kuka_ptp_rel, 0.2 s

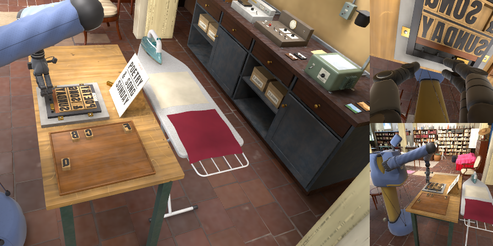R joints 113 10 -111 126 -67 10 -68, 515 65 947, 0 -5 -100, 2 -100 5, 54, tips 0 -39 177, 15 37 178, -15 37 178. Torso joints 678. Base. Camera 205 -1260 1917, 55 54 -64, 79 -59 18

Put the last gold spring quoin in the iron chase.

PTP_REL {A1 -0.01, A2 0.07, A3 -0.07, A4 -0.28, A5 0.01, A6 0.09, A7 -0.59}
GRIP(54.1)
